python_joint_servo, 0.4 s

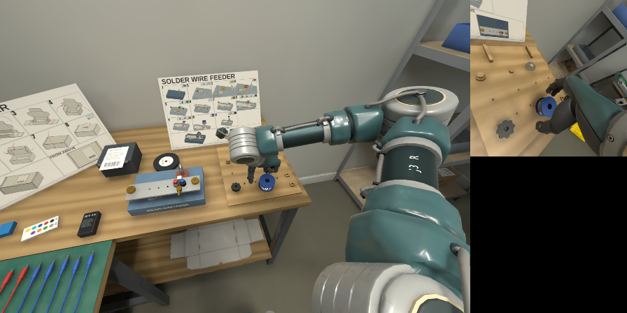R joints 109 67 -123 126 61 -100 135, 428 -327 77, 0 1 -100, 23 -97 -1, 68, tips 15 5 125, 24 88 126, 6 89 125, -10 40 66, -22 39 59. Torso joints 607. Base. Head -31 44. Camera 123 -47 553, 61 -37 -70, -52 -86 0
arm.servo_j([1.907, 1.173, -2.146, 2.195, 1.062, -1.737, 2.360])
arm.gripper.move(0.068)
arm.move_thumb(0.015, 0.005, 0.125)
arm.move_index(0.024, 0.088, 0.126)
arm.move_middle(0.006, 0.089, 0.125)
arm.move_ring(-0.010, 0.040, 0.066)
arm.move_little(-0.022, 0.039, 0.059)
torso.move(0.607)
base.move(0.000, 0.000, 0.000)
head.move(-0.542, 0.768)

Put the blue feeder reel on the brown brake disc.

arm.servo_j([1.910, 1.264, -2.188, 2.224, 0.989, -1.719, 2.313])
arm.move_thumb(0.015, 0.005, 0.124)
arm.move_ring(-0.010, 0.040, 0.065)
arm.move_little(-0.021, 0.039, 0.059)
torso.move(0.609)
base.move(0.000, 0.000, 0.001)
head.move(-0.541, 0.769)
